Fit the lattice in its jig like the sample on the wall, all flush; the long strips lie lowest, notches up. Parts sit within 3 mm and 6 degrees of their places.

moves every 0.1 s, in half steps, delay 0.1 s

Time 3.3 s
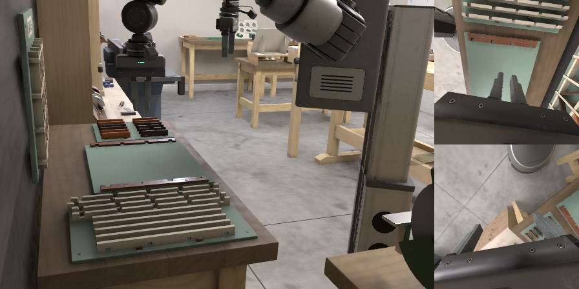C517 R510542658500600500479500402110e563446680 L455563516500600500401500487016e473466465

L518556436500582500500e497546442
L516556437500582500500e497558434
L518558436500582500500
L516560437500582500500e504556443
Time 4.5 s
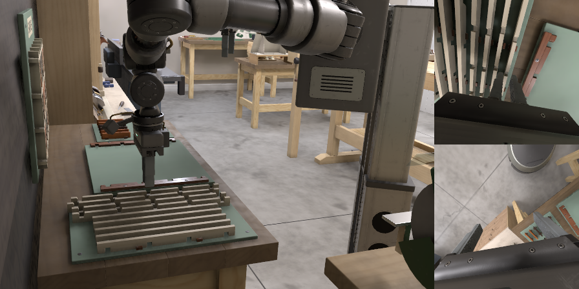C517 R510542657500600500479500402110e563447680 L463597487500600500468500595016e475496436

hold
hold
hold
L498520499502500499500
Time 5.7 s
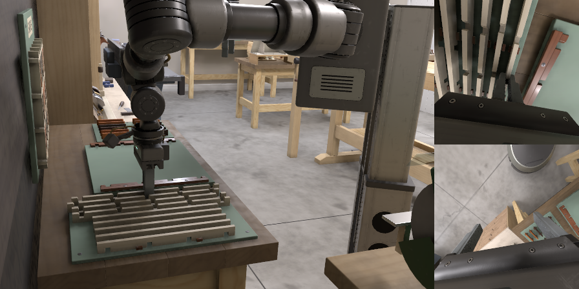C517 R510542658500600500479500402110e563446680 L463604487500600500468500595008e474503436

L497452503501502502500
L487442519500518500500
L475446535499536498500
L459464552499550498500
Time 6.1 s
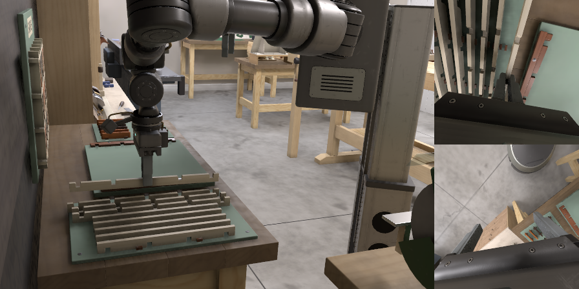C517 R510542657500600500479500402110e563446680 L461595489500600500476500597007e475499435

L451484561499556498500
L448498564500558500500e469484576
L451500565500558500500e471490576
L450498563500558500500e474494579
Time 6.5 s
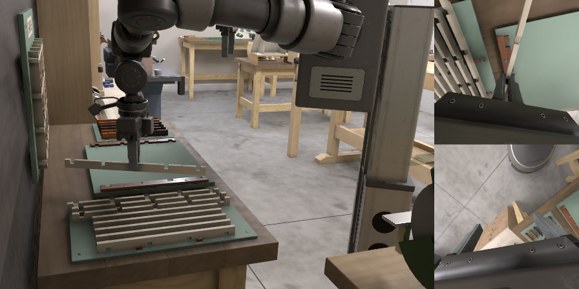C517 R510542658500600500479500402110e563446680 L451592500501600500514500599007e469495448

L453500564500558500500e477494582
L450500563500558500500e481494581
L448498564500558500500
L449498566500558500500
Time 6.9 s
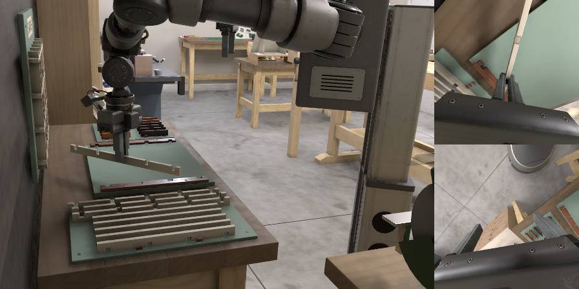C517 R510542658500600500479500402110e563446680 L442592513502600499551500586007e464493464

L451500565500560500500
L450500563498560501500
L450502563500558500500
L451510561500556500500
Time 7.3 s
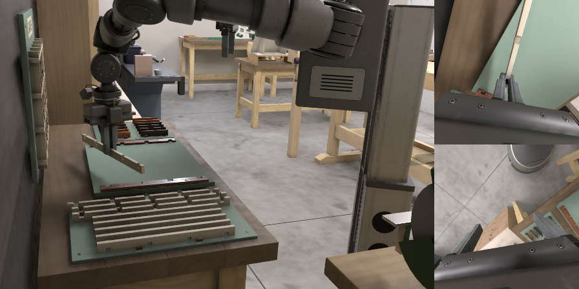C517 R510542658500600500479500402110e563446680 L432592526502600497581500558007e462493481

L458520554500550500500e502528577
L473530535501534502500e502540554
L489534514501514502500e500532521
L498524501
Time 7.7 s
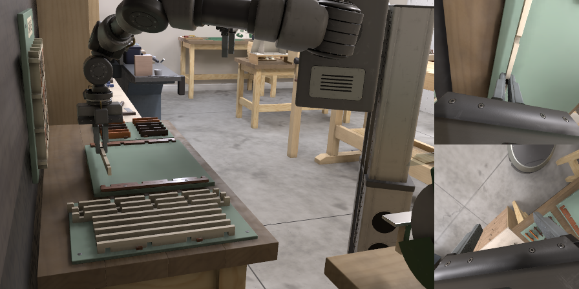C517 R510542658500600500479500402110e563446680 L425596536501600497595500533007e463498497

hold
L501500498500500500500
hold
L500500500
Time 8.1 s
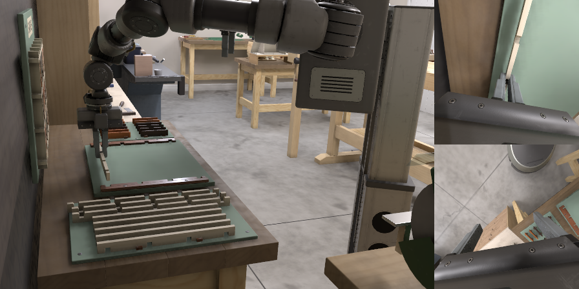C517 R510542658500600500479500402110e564447679 L424598535501600497595500532007e462500497

L500504500
L501512502498502501500
L501516502
L499512504500500500500
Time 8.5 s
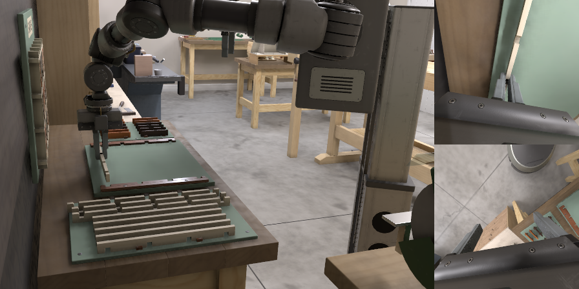C517 R510542658500600500479500402110e564447680 L424600536501600497595500531007e463501498

L497510505502500499500
L499510504504500501500
L501510502
L501508502504500501500
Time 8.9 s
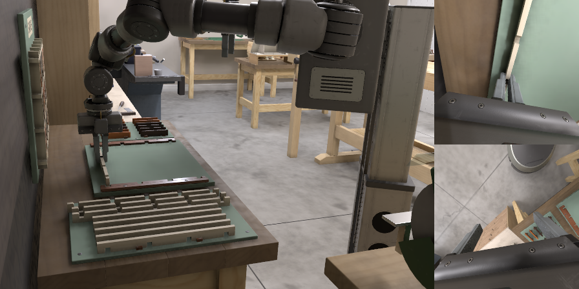C517 R510542658500600500479500402110e564447680 L424602536500600498595500532008e462503498

L500506500
L500504500
hold
hold
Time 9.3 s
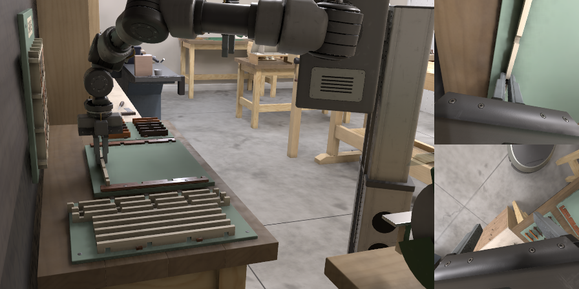C517 R510542658500600500479500402110e564447680 L424603536500600500595500531007e462503497

hold
L500504500500500500510
L500504500500500500508
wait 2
L500486500
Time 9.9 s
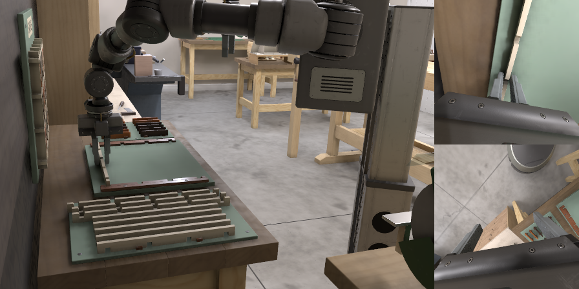C517 R510542658500600500479500402110e564447680 L424603536500600500595500531015e462504497

L501462498
L510450484501488502500
L526456461500468500500
L541472442500452500500
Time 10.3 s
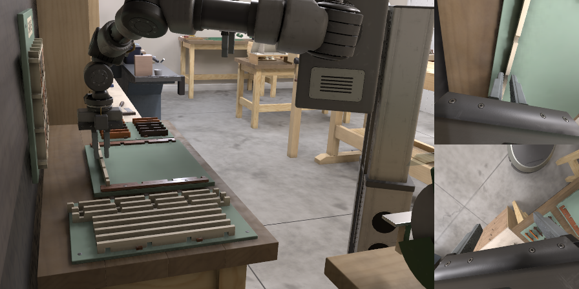C517 R510542658500600500479500402110e564447680 L425598536500600500594500534015e462500494

L546486432502446499500
L547496427502444499500
L548500429500442500500
L548500431499442498500
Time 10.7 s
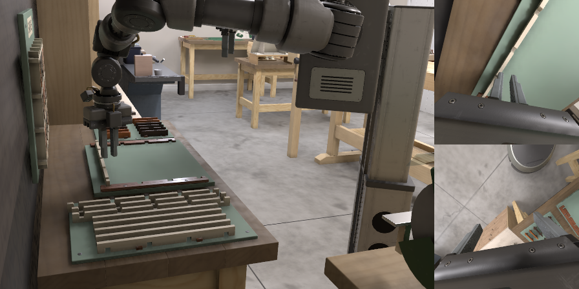C517 R510542658500600500479500402110e564447680 L433594523500600501577500564015e462497476

L548500431499442498500
L548500429499442498500
L550502429500442500500
L548502429500442500500
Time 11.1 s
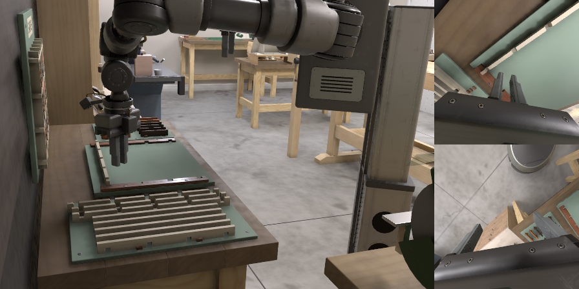C517 R510542658500600500479500402110e564447680 L443594509500600500545500589015e465498459

L548500431500442500500e528504425
L548500431499444498500e531500428
L548500431499444498500e534500427
L546504432499444498500
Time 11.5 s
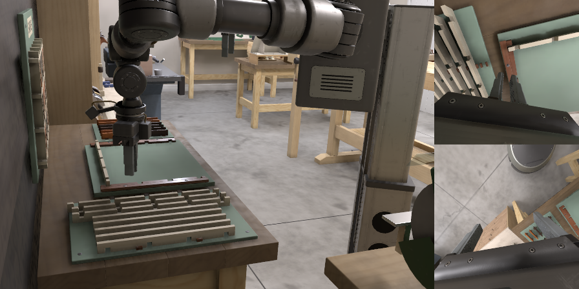C517 R510542658500600500479500402110e563446680 L452594495499600500507500600015e470499443

L545506434500446500500
L538514445500458500500
L526520463500476500500
L513520481
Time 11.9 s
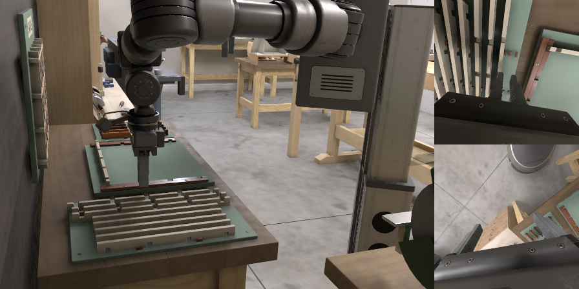C517 R510542658500600500479500402110e563446680 L461596482500600500472500596015e478501430

L505512494
hold
L500500500
hold
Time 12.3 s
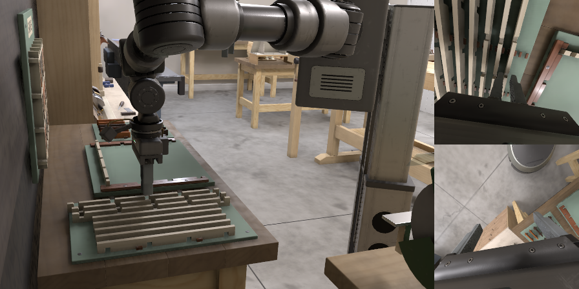C517 R510542658500600500479500402110e563446680 L463598480500600500469500595015e479503428

L499502498
L499518498
L500534500
L500532500
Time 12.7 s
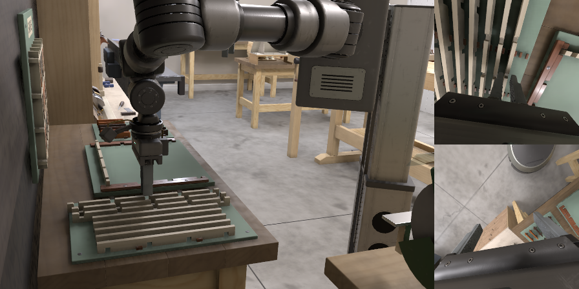C517 R510542658500600500479500402110e563446680 L463599480500600500469500595015e479504428

L500518500500498500485
L500506500
L502502499500500500500
hold
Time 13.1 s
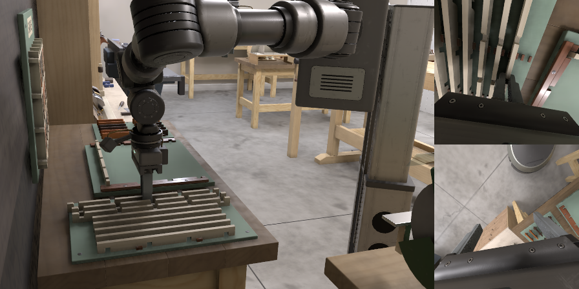C517 R510542658500600500479500402110e563446680 L462604480500600500468500595008e479507428

L500496500
L500476500
L499452502500502500500
L494440523500518500500e492458515
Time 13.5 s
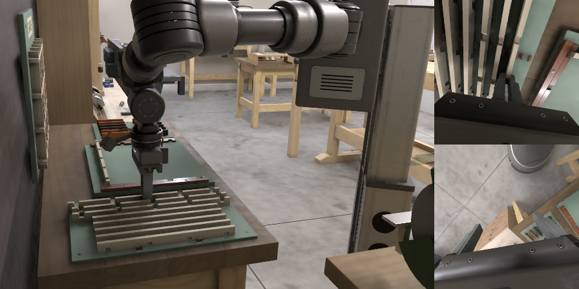C517 R510542658500600500479500402110e563446680 L463602480500600500468500595008e479506428

L489446545499536498500e477458536
L480466566499550498500e464472561
L474484579499556498500e458484575
L470496582499558498500
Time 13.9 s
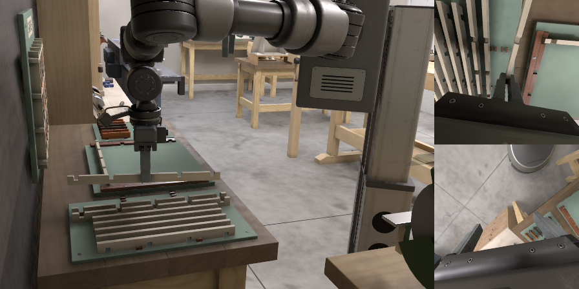C517 R510542658500600500479500402110e563447680 L461592487500600500489500599007e475499434

L472500581500558500500
L474500581500560500500
L474498581500558500500
L472500581500558500500
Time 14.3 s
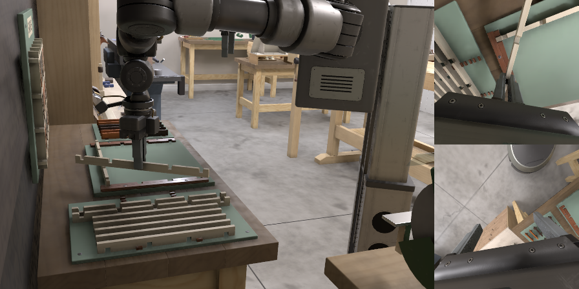C517 R510542658500600500479500402110e563447680 L455592503501600499529501596007e467497451

L473500583500558500500
L474500581500558500500
L474500581499558498500e487486589
L472500581499560498500e491488597
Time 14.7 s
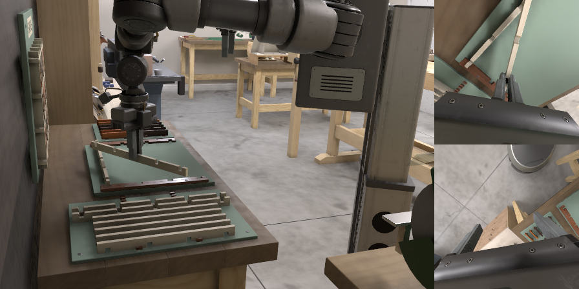C517 R510542658500600500479500402110e563446680 L450592520501600498564501577007e463497468

L472502580500558500500
L475510576500556500500
L478520567500550500500
L486530544500532500500
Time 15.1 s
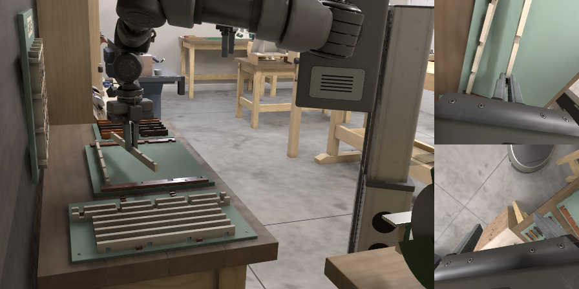C517 R510542658500600500479500402110e563446680 L444593536502600497589500545007e462496486

L493534517501514502500
L498524501
hold
L501500498500500500500
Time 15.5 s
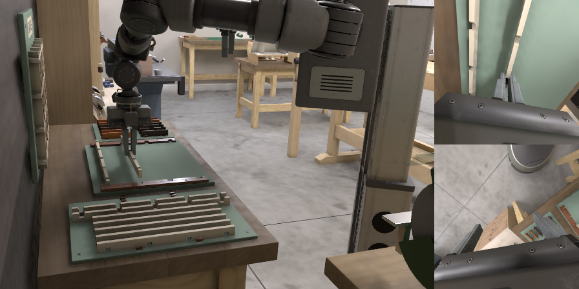C517 R510542658500600500479500402110e563446680 L442599541501600497595500532007e462499494

hold
hold
hold
L498504501
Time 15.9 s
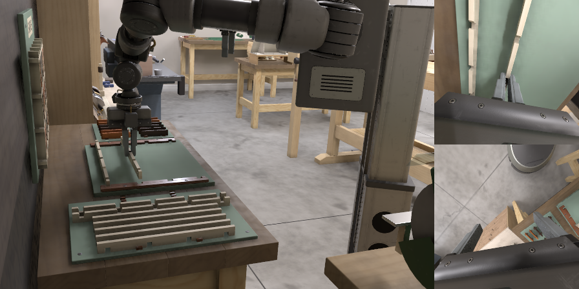C517 R510542658500600500479500402110e563446680 L442599541501600497595500532007e462500494

L499508502
L499510504
L497508505502500499500
L497508505504500501500
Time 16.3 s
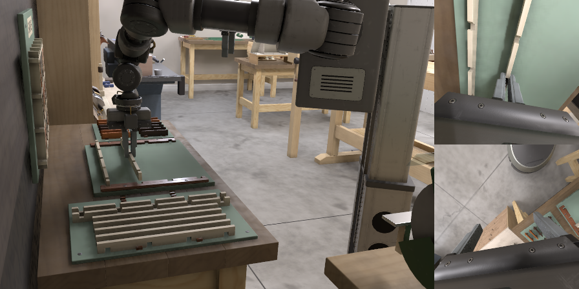C517 R510542658500600500479500402110e563446680 L442600542501600497595500532007e462501494

L499510502
L501510502505500503500
L501510502
hold
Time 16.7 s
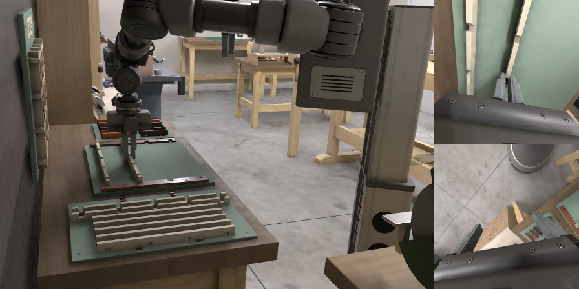C517 R510542657500600500479500402110e563446680 L442602542500600499595500532007e462502493

hold
L501504502500500500510
L501504502500500500508
hold
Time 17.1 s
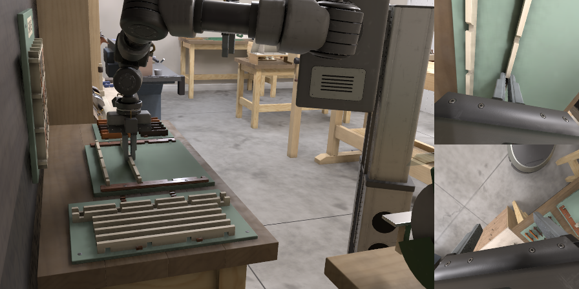C517 R510542658500600500479500402110e563446680 L442602542500600500595500532007e462502493

hold
L501486498
L502464493
L508452477502488499500
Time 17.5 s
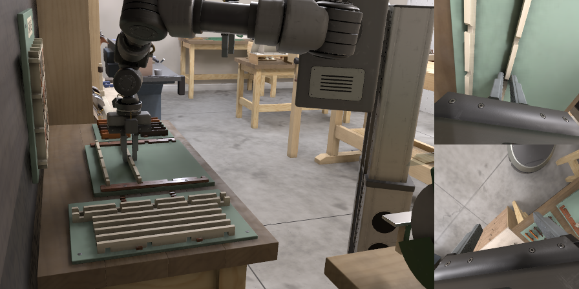C517 R510542658500600500479500402110e563447680 L442602542500600500595500532015e462502493

L519460451502468499500
L526476425500452500500
L530490418499446498500
L531498415499442498500
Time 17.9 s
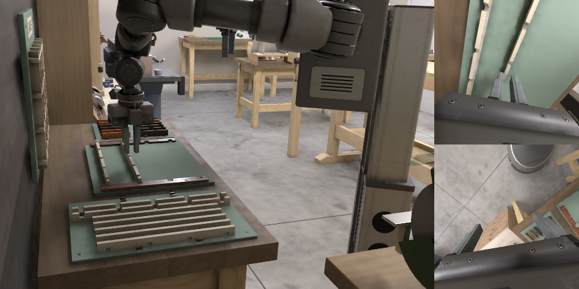C517 R510542658500600500479500402110e563447680 L445594534499600501588500548016e462498481

L531500415500442500500
L531500415500442500500e515500412
L532500417499442498500
L532500417499442498500
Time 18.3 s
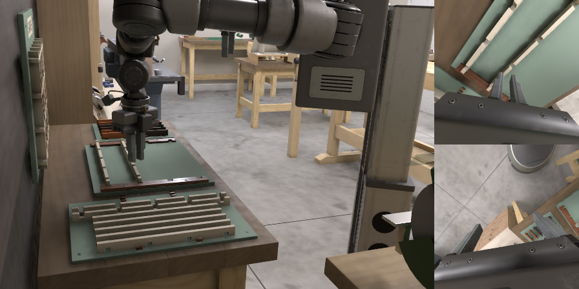C517 R510542658500600500479500402110e563446680 L451594517499600501562500578016e464498463

L531502415499442498500
L531500415500442500500
L532500417500442500500
L532500417500442500500
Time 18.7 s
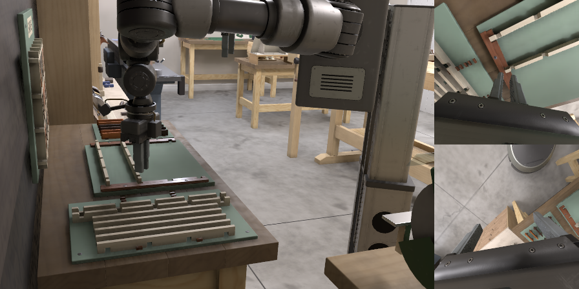C517 R510542658500600500479500402110e563446680 L457594501500600501526499596016e469499447

L530500418499444498500
L530502418499446498500e546500425
L529506422498448501500
L523514437498460501500
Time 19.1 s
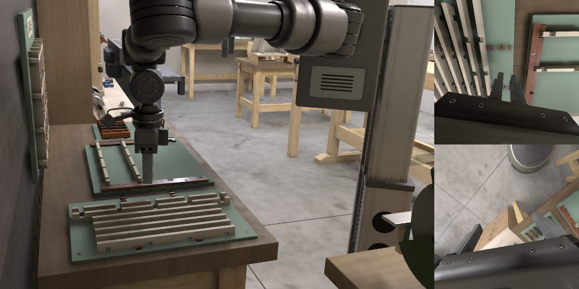C517 R510542658500600500479500402110e563446680 L463594484500600501487499599016e478501430

L516522457500478500500
L508522477499492498500
hold
hold
